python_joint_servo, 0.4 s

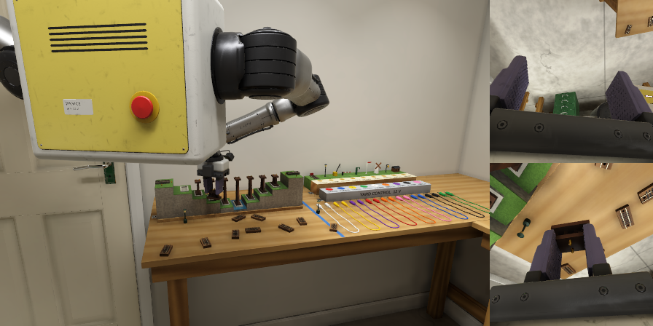R joints 83 19 -115 109 -106 67 -74, 406 -29 126, 0 0 -100, -19 -98 0, 29. L joints 16 125 11 116 133 -98 28, 302 410 602, 0 0 -100, 0 -100 0, 94. Torso joints 652. Base. Camera -502 -285 444, 96 16 -24, 16 -99 0
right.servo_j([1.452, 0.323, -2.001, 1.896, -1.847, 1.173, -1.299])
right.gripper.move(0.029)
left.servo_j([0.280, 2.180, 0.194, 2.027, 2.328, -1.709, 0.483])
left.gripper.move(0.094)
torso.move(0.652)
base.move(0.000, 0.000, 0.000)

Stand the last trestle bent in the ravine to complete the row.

right.servo_j([1.423, 0.155, -1.893, 1.750, -1.785, 1.257, -0.735])
right.gripper.move(0.000)
